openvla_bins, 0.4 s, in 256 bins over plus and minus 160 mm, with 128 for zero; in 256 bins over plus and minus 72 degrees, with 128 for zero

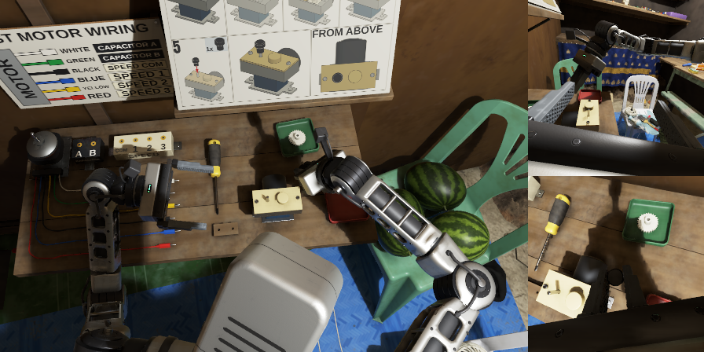R 93 -15 1069, -35 -7 93, 80 -54 26, 20. L -121 43 924, 99 10 3, -8 94 -33, 110. Base. Camera 1860, 0 -41 -91

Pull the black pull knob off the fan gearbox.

148 132 185 128 128 128 0 128 128 128 128 128 128 255 128 128 128
